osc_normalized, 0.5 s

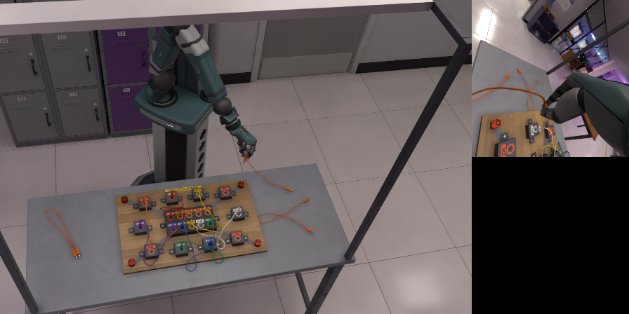R 149 463 247, 17 13 -98, 1 99 13, 0, tips 15 36 124, 16 59 126, 6 44 64. Base. Camera 1422 901 1846, -60 -23 -77, -46 88 10

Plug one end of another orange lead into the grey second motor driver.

[0.141, -0.018, -0.167, 0.103, 0.328, -0.452, 1.00, 0.000, 0.000, 0.000, 0.000, 0.000, 0.000, 0.000, 0.000, 0.000, 0.000, 0.000, 0.000]
